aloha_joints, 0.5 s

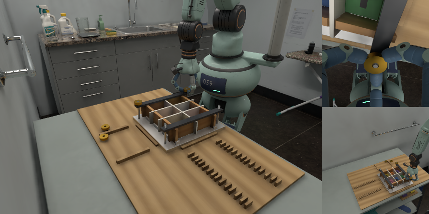R joints -1 22 140 -1 11 122, 295 8 85, 0 0 -100, -50 -87 0, 23, tips 0 -20 132, 18 7 131, -15 11 131. Torso joints 291. Base. Camera 975 500 446, -64 -61 -46, -69 73 -1
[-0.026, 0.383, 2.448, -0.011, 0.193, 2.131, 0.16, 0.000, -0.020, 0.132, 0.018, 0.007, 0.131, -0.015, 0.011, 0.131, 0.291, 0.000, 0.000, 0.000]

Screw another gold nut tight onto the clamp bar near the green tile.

[-0.026, 0.382, 2.448, -0.001, 0.194, 2.895, 0.05, 0.000, -0.014, 0.128, 0.006, 0.008, 0.126, -0.008, 0.001, 0.125, 0.291, 0.000, 0.000, 0.000]
